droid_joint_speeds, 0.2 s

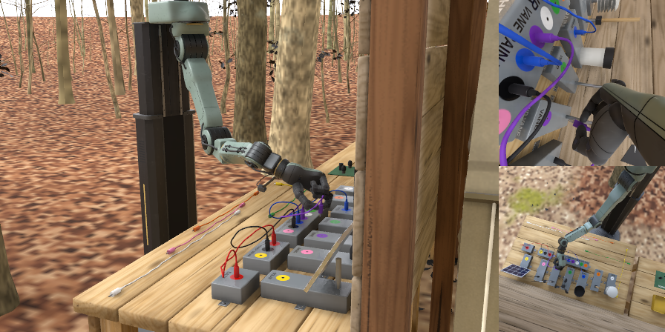R joints 19 29 68 48 -53 -123, 836 -127 131, 78 -28 -56, 34 94 0, 1, tips 22 40 129, 25 67 131, 8 54 76, -13 51 67. Torso joints 688. Base. Camera 1784 -1373 625, -69 69 -23, 71 71 -2

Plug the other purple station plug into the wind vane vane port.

[-0.01, 0.12, -0.65, 0.34, 0.34, -0.53, 1.00, 0.000, 0.000, 0.000, 0.000, 0.000, 0.000, 0.000, 0.000, 0.000, 0.000, 0.000, 0.000, 0.000, 0.000, 0.000, 0.00]
